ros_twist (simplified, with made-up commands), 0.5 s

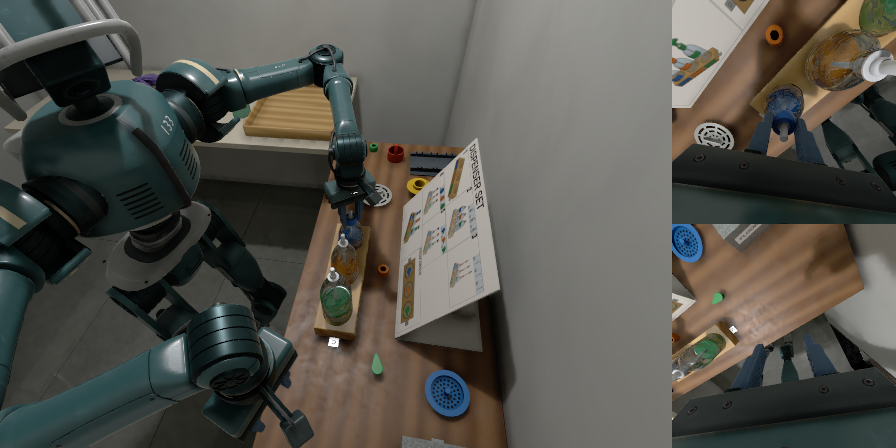R 500 -238 1105, 0 1 -100, -8 -100 -1, 52. L 418 223 980, -1 0 -100, -67 -74 1, 30. Base. Camera 661 -300 1624, -31 57 -76, 90 43 -5

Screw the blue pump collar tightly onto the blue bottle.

right_twist: {linear: {x: 0.000, y: 0.000, z: 0.000}, angular: {x: 0.00, y: 0.00, z: 0.00}}
right_gripper: {position: 0.052}
left_twist: {linear: {x: 0.000, y: 0.000, z: -0.001}, angular: {x: 0.01, y: -0.01, z: 0.22}}
left_gripper: {position: 0.044}
cmd_vel: {linear: {x: 0.000, y: 0.000}, angular: {z: 0.000}}
